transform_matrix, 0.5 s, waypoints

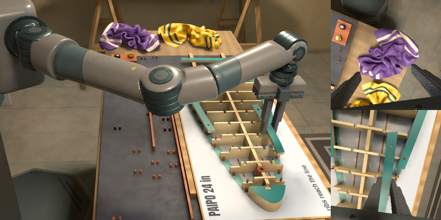R 550 -738 966, 0 1 -100, 88 -48 0, 20. L 639 172 1105, 0 0 -100, 0 100 0, 128. Base. Camera -235 -1266 1620, 50 66 -56, 81 -58 4
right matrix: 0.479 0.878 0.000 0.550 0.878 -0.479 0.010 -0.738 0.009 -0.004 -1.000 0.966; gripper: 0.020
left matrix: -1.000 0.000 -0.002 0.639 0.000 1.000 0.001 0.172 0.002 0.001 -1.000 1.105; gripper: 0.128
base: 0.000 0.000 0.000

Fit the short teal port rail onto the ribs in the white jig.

right matrix: 0.686 0.727 -0.007 0.517 0.727 -0.686 -0.002 -0.814 -0.007 -0.004 -1.000 0.954; gripper: 0.000
